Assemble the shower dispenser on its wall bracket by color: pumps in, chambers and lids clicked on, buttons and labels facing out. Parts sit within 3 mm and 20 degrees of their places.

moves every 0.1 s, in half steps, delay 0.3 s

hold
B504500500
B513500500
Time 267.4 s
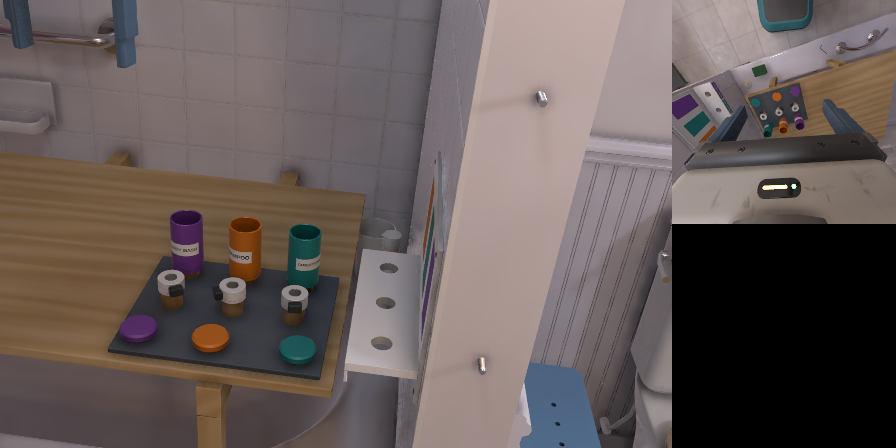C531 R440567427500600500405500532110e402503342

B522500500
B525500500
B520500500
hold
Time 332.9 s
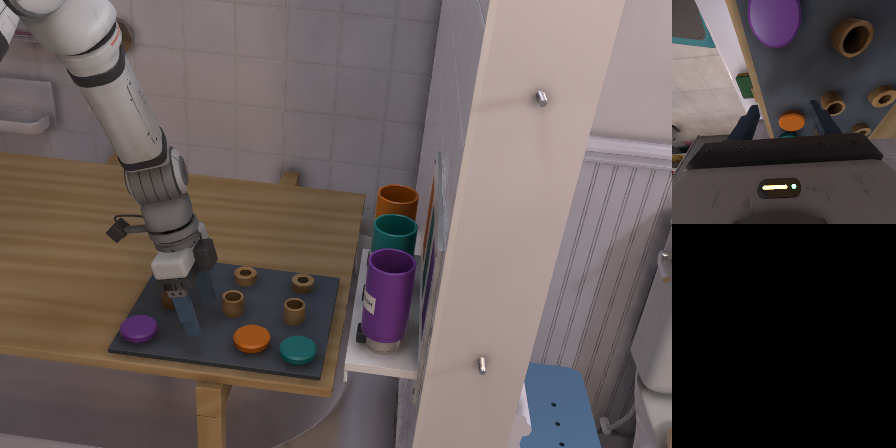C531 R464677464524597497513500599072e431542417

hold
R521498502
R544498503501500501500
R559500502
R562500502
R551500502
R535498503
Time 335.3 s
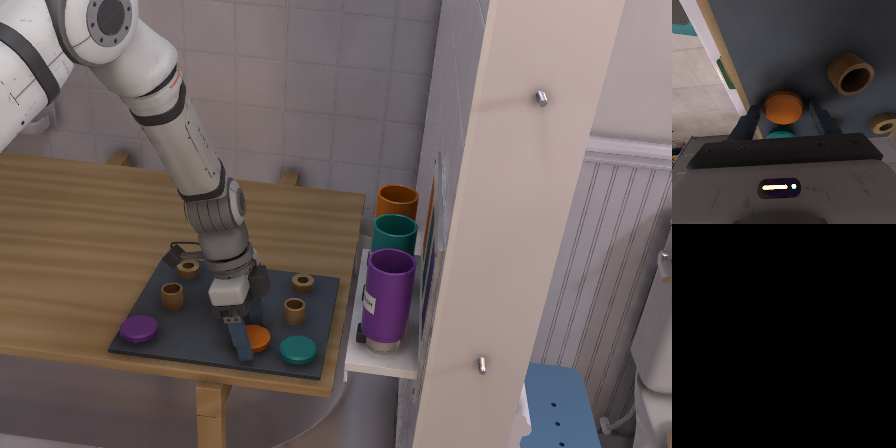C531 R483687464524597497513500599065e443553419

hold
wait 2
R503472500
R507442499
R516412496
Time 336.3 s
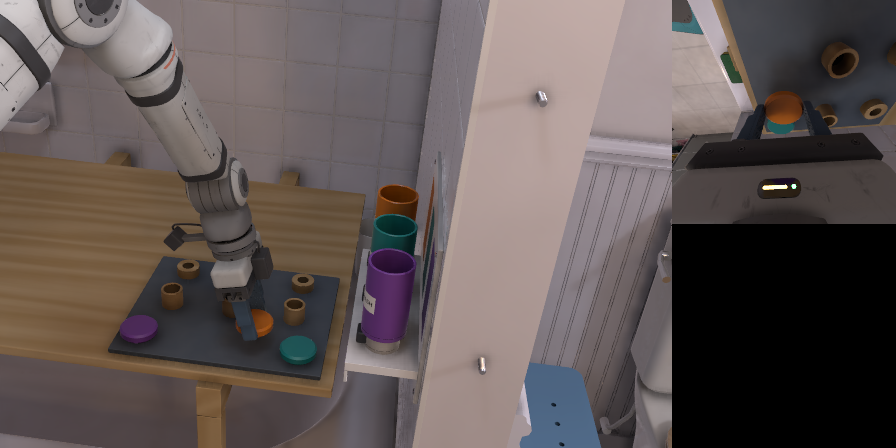C531 R485674464524597498513499599054e442543412

R531392495
R533392494
R536394494
R541394494
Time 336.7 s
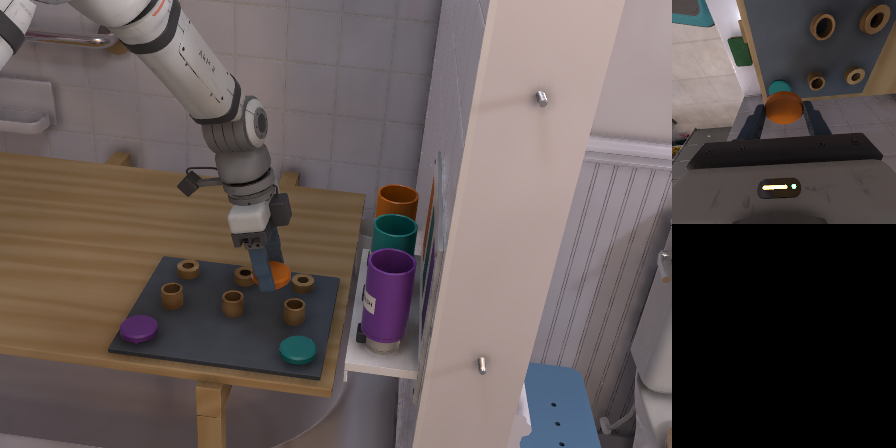C531 R491650463524597498512499599054e439532403

R547398495
R554402493
R565410491
R581428490
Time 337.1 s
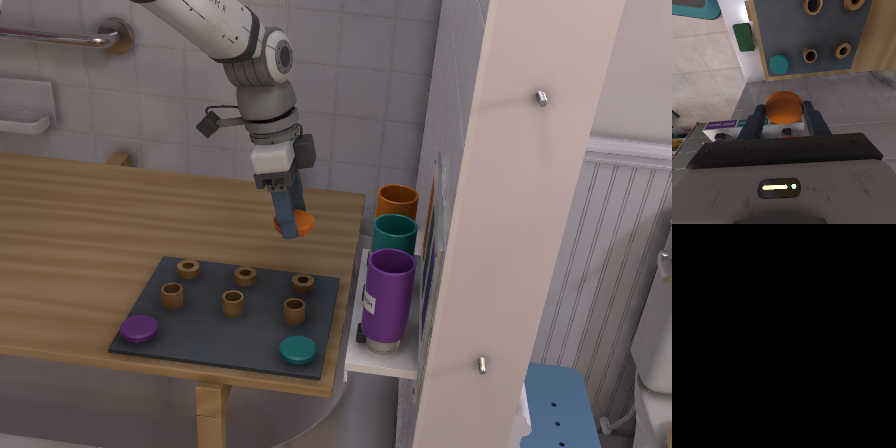C531 R499628462524597498513499599054e439526395

R592448488
R595474488
R588494489
R561510492
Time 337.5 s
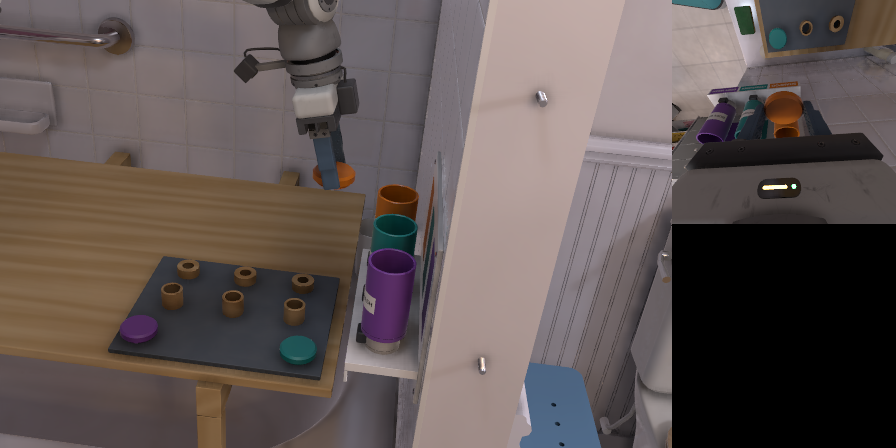C531 R516610460523597497513500599054e444528393

R534518496
R514514498
R506508497
R503504500
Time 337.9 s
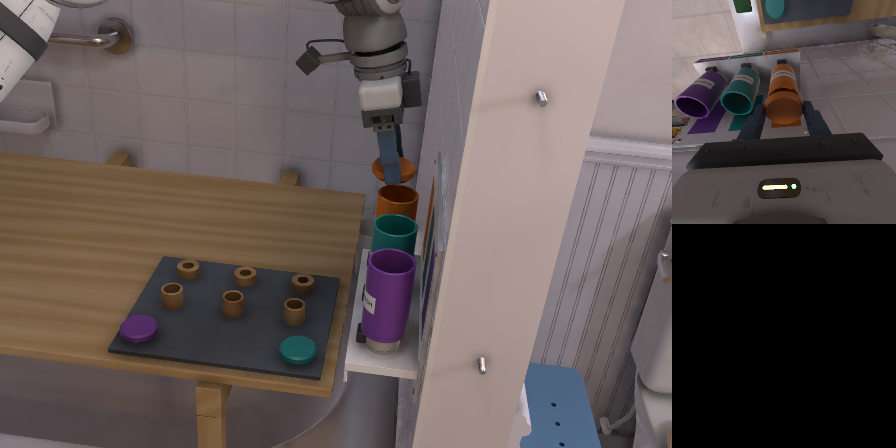C531 R530610458523597497513500599054e452534395

R500502500
R500500500
hold
hold
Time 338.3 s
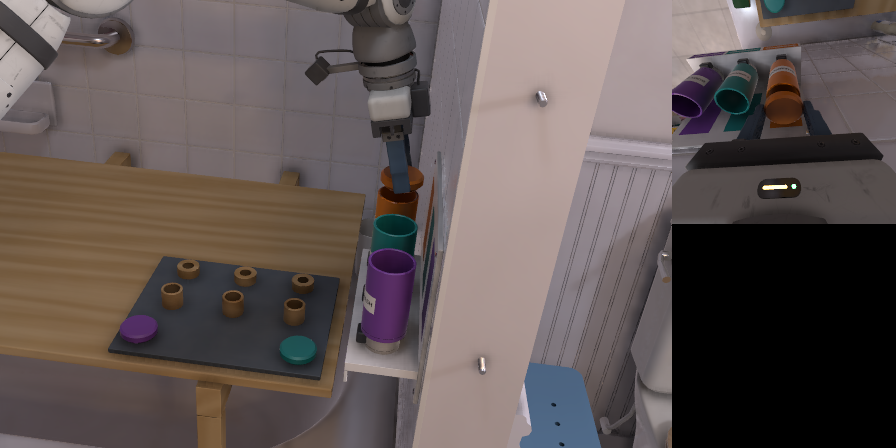C531 R531612458524597497513500599054e453535395

R497508500
R494516500
R496520498
R499522499
R500526500
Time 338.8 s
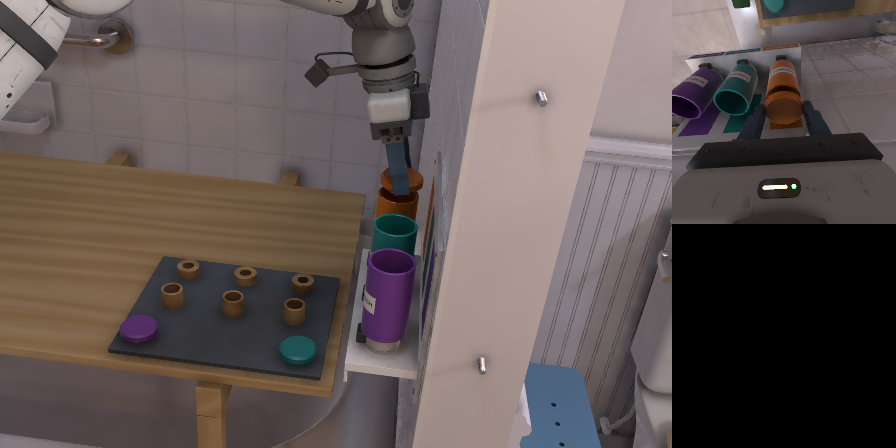C531 R530614458524597497513500599054e453535395

R500526500
R500528500
R500534500
R500526500
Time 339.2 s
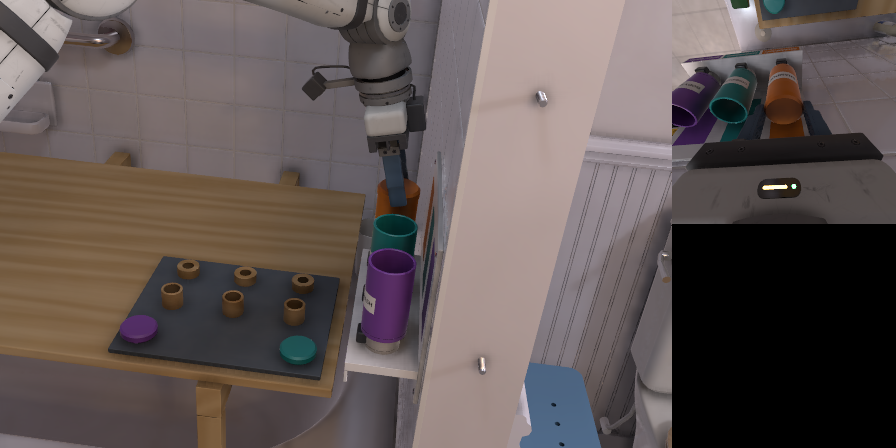C531 R530616458524597498513499599054e453535395

R500516500
R500510500
R500506500
hold
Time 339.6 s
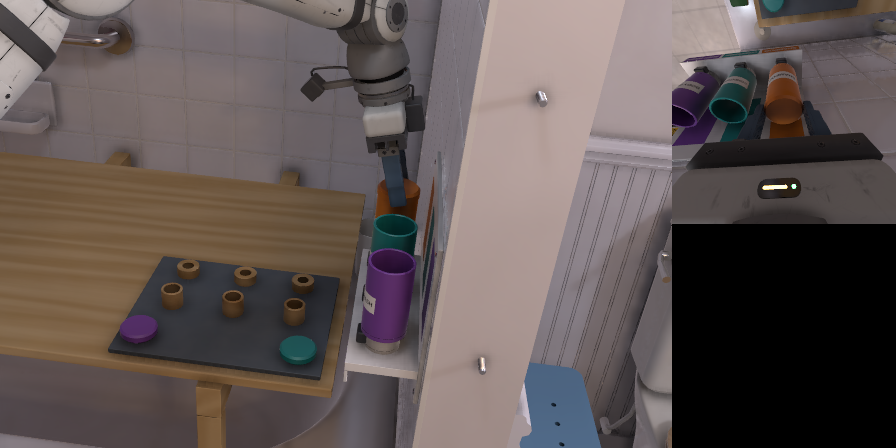C531 R530616458525597498513499599054e453535395

hold
hold
R500506500499500501514
hold
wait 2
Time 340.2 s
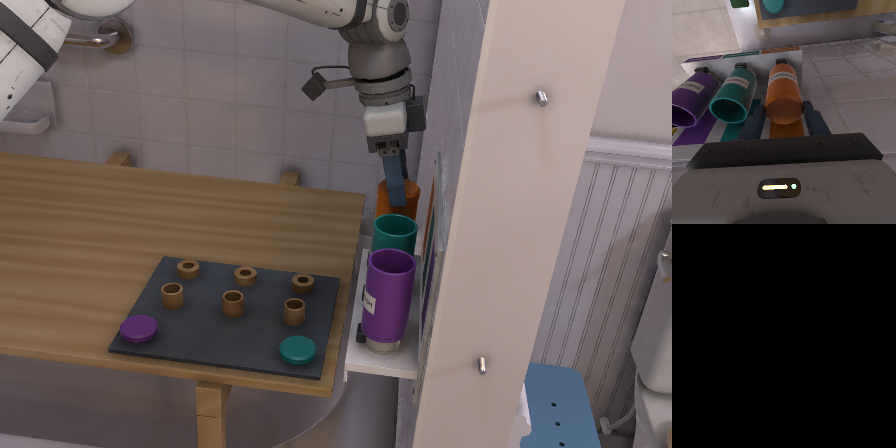C531 R530616458524597497513500599054e453535395

hold
hold
R487496501
R462490503
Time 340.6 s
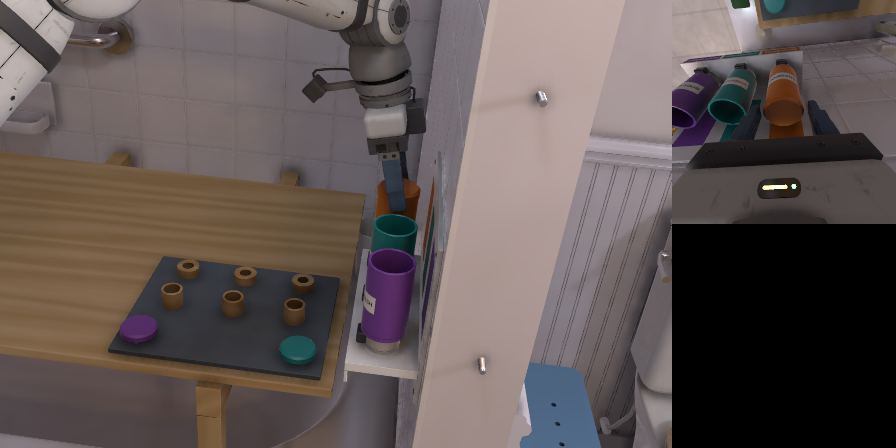C531 R530617458524597497513500599068e453535396

R442502505500500500504
R433530508
R438564506
R446586504
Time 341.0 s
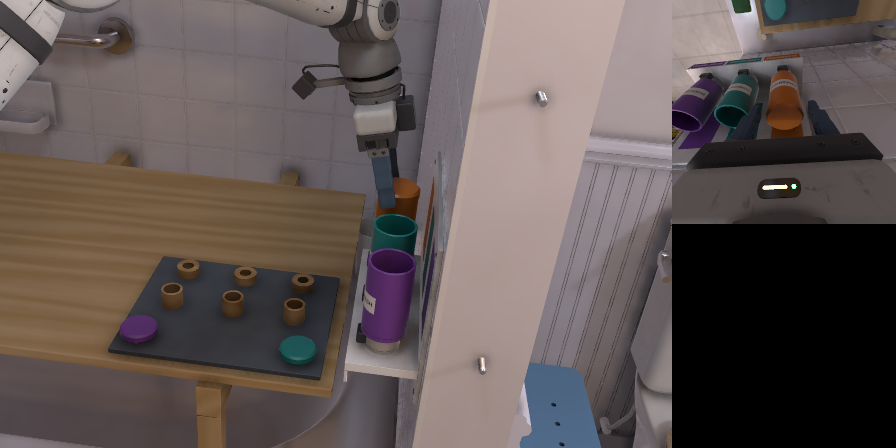C531 R522618459524597497513500599071e449532395

R453596500
R456600500
R459600500
R460598501
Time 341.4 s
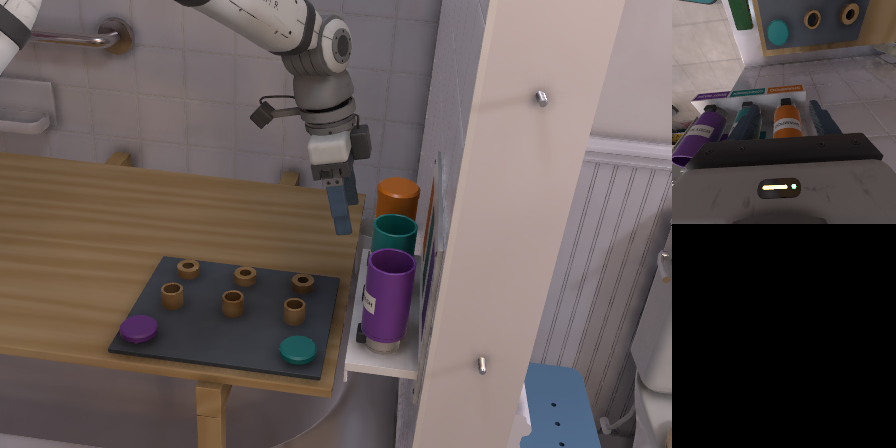C531 R512633459524597497513500599072e446532398

R463598502500498500500
R465596500
R467592500
R470586500
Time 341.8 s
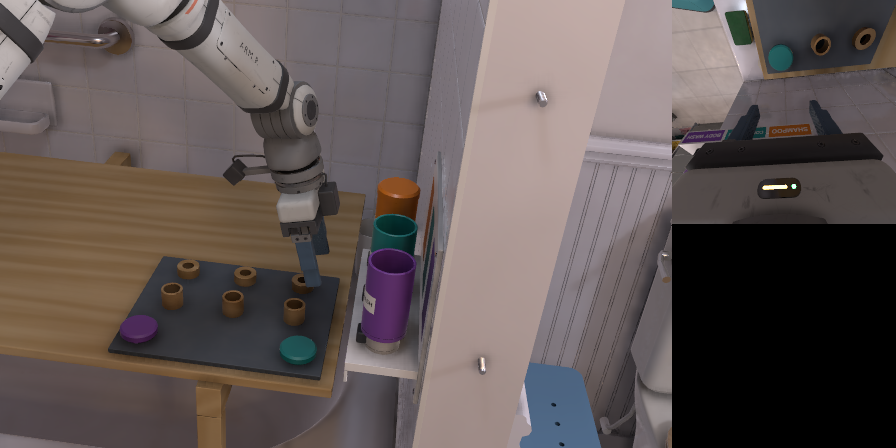C531 R504654460524597497512500599072e447538404

R477572499
R487552498
R496530498
R500514500
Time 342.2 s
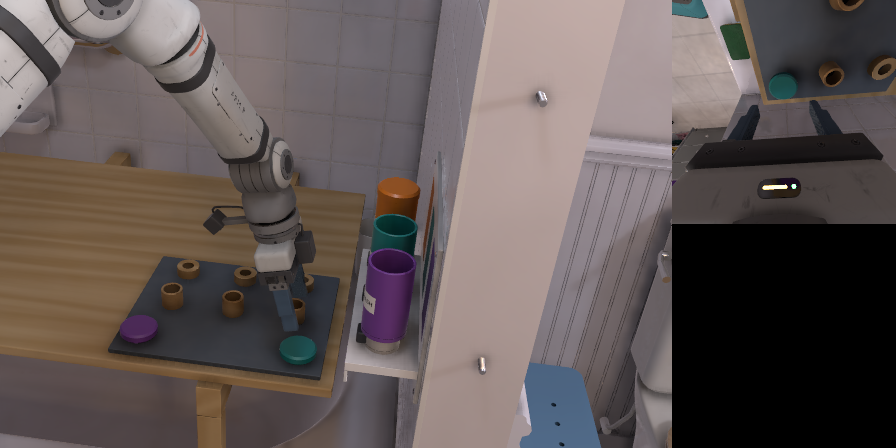C531 R498672460524597497512500599072e448546410

R500506500
hold
hold
hold
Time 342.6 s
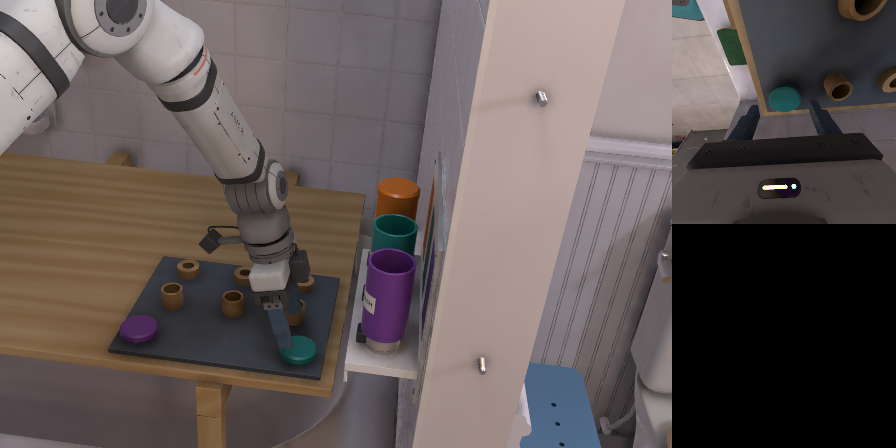C531 R497677460524597497512500599072e449548412

R507522499
R516546499501500499500
R517554498
R513542499
R507522499
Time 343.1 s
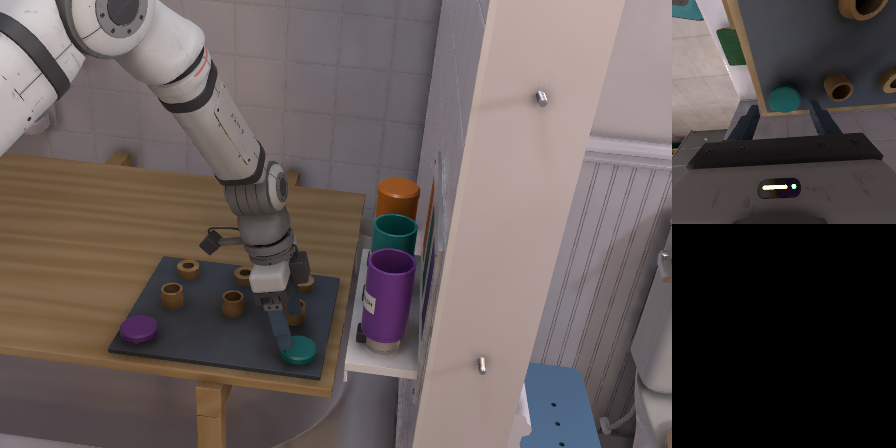C531 R498680459524597497512500599072e451552413

hold
hold
R499500499500500500473
hold
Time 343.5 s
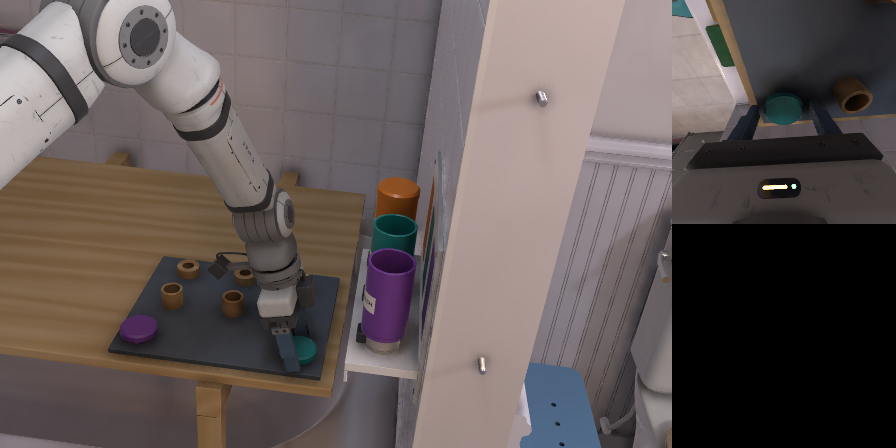C531 R500687459524597497512500599072e453556415

hold
hold
hold
hold
hold
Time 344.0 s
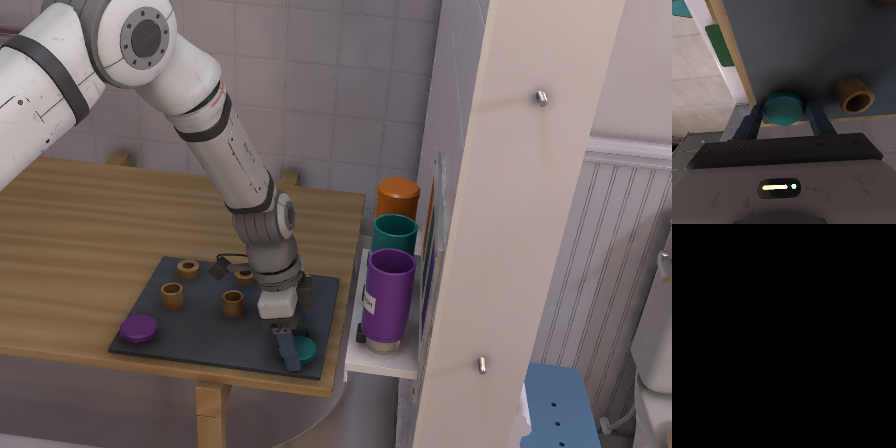C531 R500687459524597498512500599055e453556415

hold
R500472497
R503444494
R506414486
R508402479
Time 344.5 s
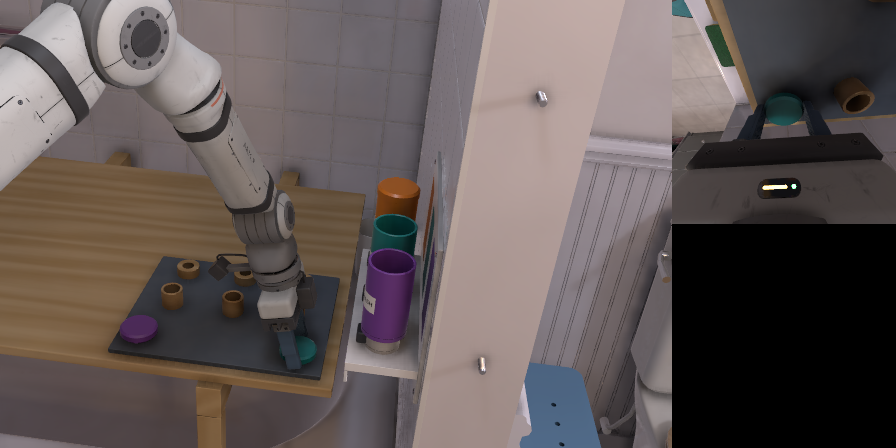C531 R500686459524597497512500599054e453555414

R508394476
R509392475
R511394474
R511394474
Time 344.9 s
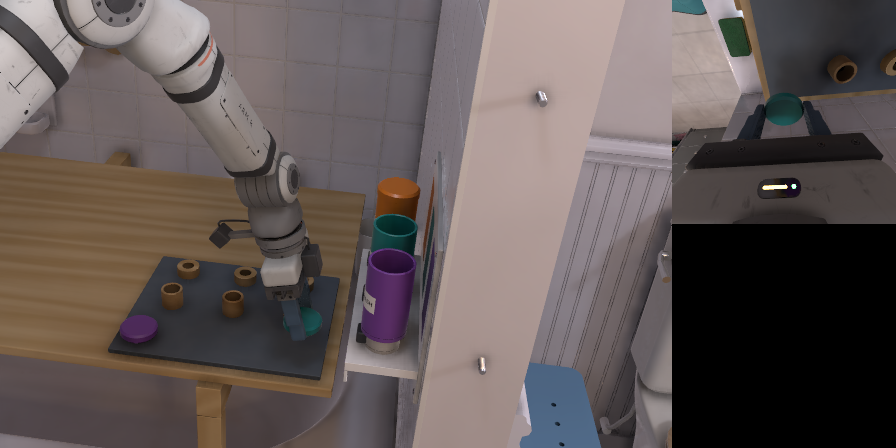C531 R502666455525597498512499599054e449541406

R509394472
R511394474
R515396472
R518396472
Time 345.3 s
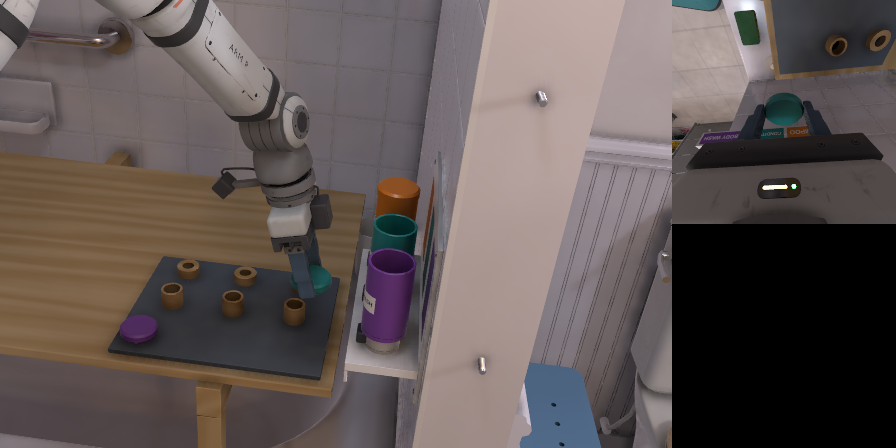C531 R504644450524597498512499599054e444528395

R522396471
R528400471
R545410472
R562428473
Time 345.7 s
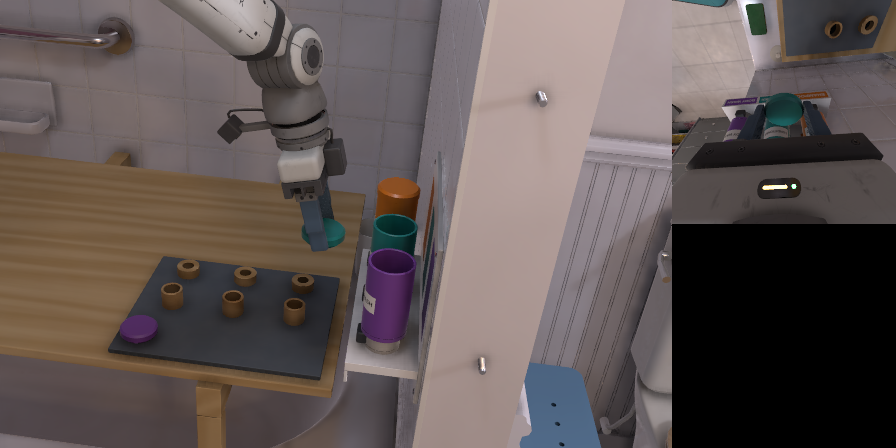C531 R508619443524597498512499599054e439520384

R576466479
R578504487
R555524495
R528526498
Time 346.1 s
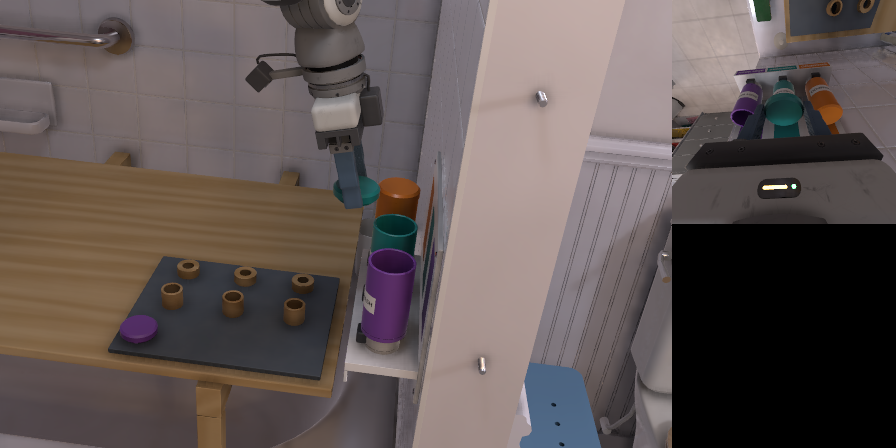C531 R519607438524597498512499599054e441519380

R507518499
R501510499
R503506500
hold
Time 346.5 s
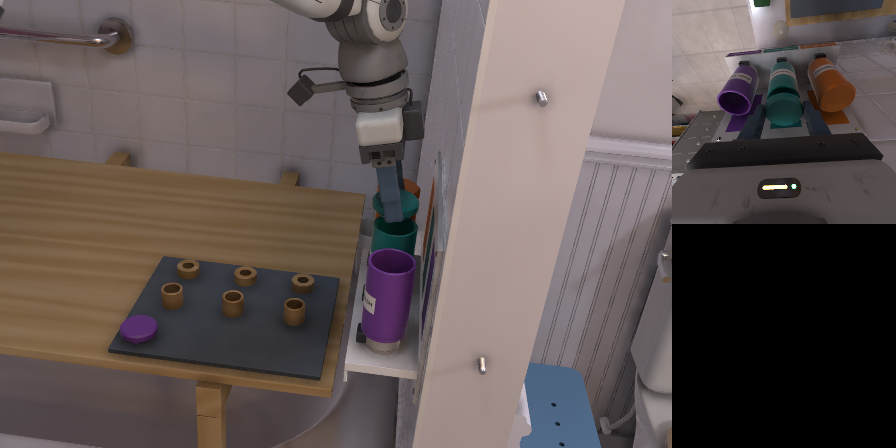C531 R527611438524597497512500599054e447523382

hold
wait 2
R501508499
R503516497
R503522497
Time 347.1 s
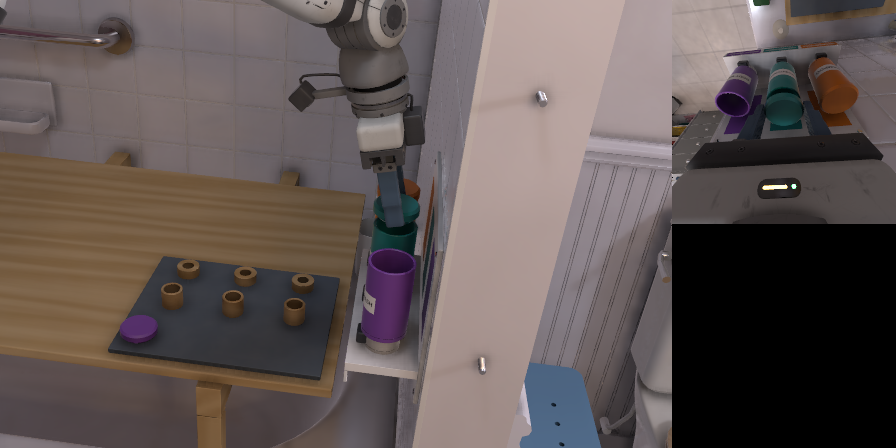C531 R528612438524597498512500599054e447523382

R501522499
R500524500
R500528500
R500530500
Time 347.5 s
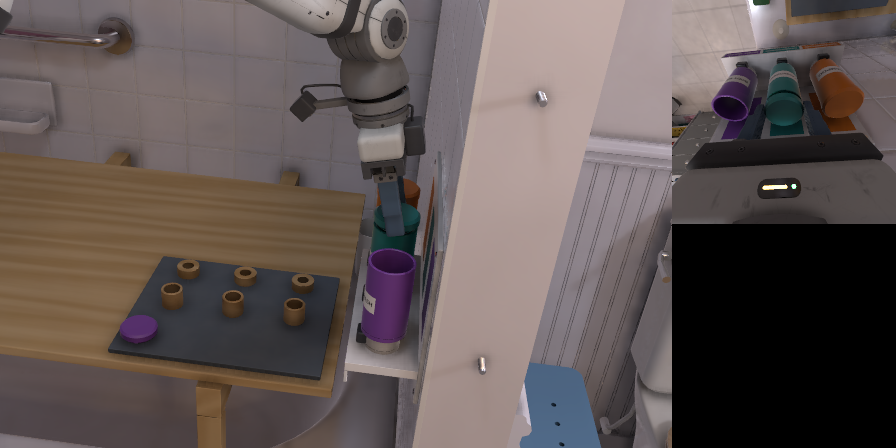C531 R528616437524597497512500599054e448524383

R500534500
R500526500
R500516500
R501510499
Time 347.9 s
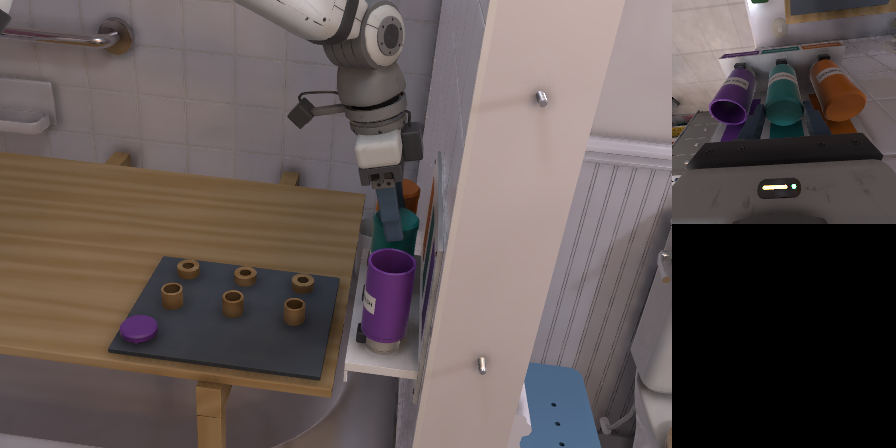C531 R528617438526597498512499599054e448524383

R501506499
hold
hold
hold
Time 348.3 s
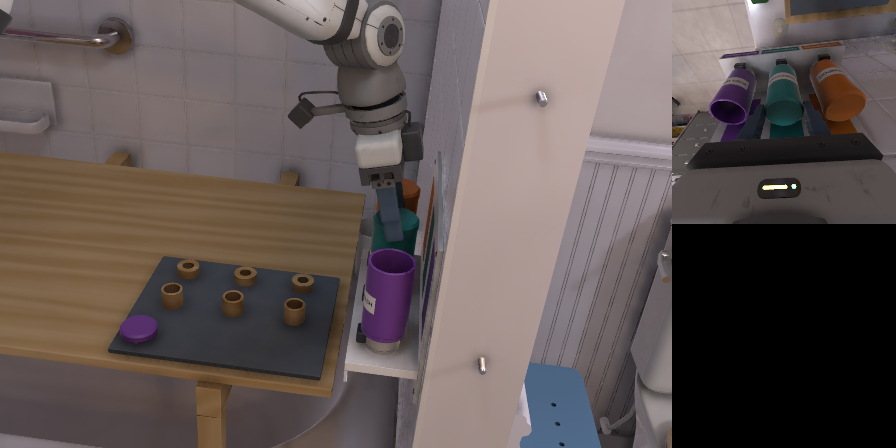C531 R528617438525597498512499599054e448524383

R500506500500498503514
hold
hold
hold
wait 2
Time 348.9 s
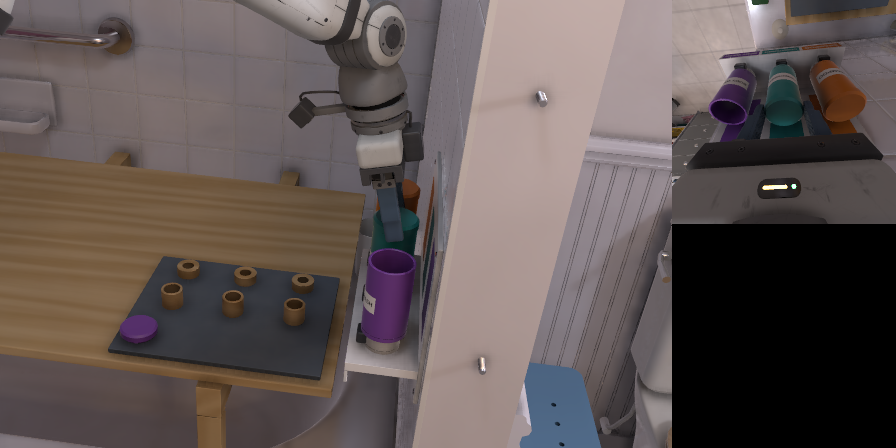C531 R528618438524597498512499599064e449524383

R486496499
R460490504
R432496512
R413516521
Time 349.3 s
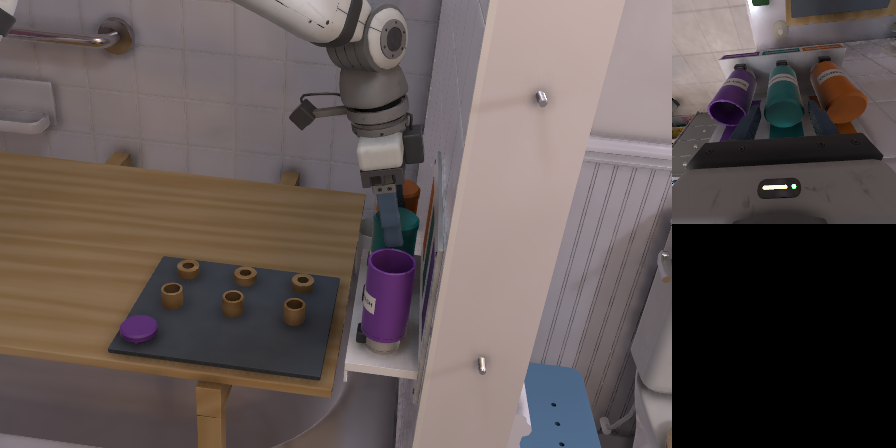C531 R528618438524597498511499599068e448524383

R407538526500500500504
R406552528
R406558531
R407562532
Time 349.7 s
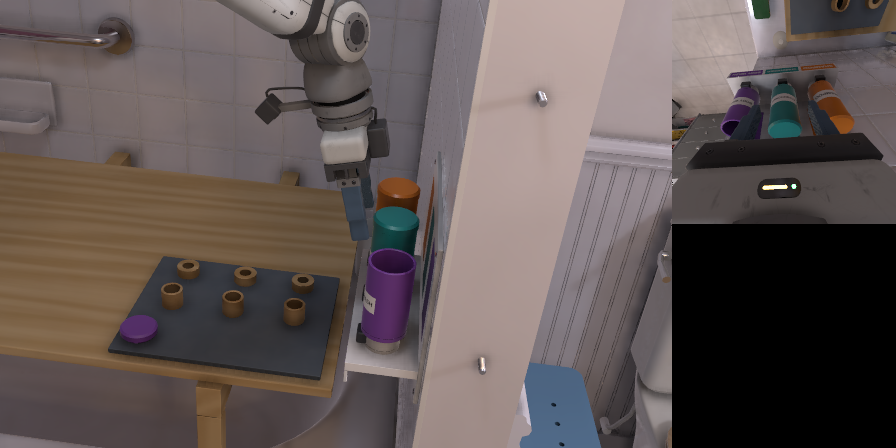C531 R513619441524597498511499599068e440519383

R408564531
R408564531
R408562531
R410562532
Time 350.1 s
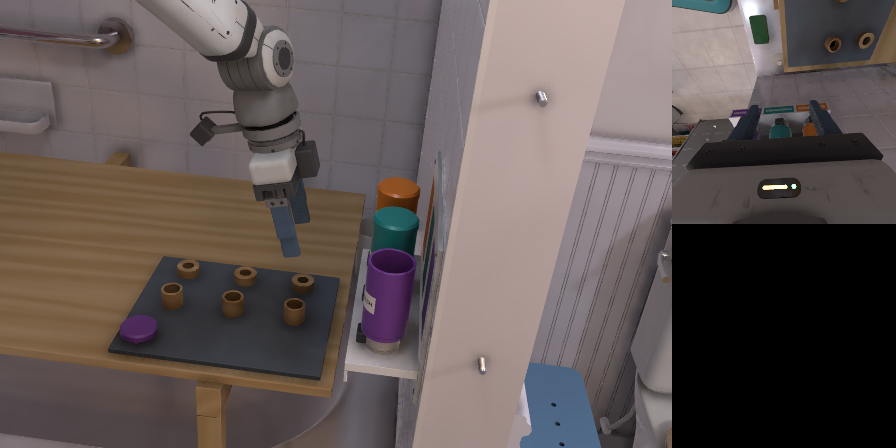C531 R493632447524597498511499599072e434520389

R411564531
R411564531
R413564529
R414562531
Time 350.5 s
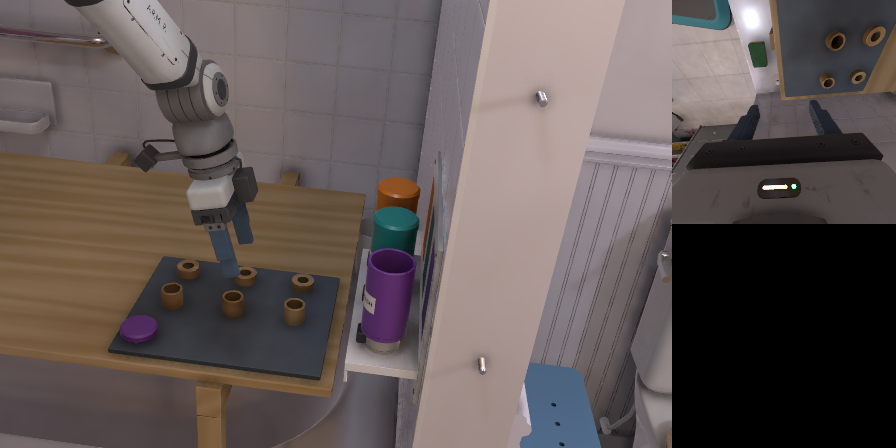C531 R474645454524597498512499599072e429523397

R417562531
R418562530
R421562527
R428560526
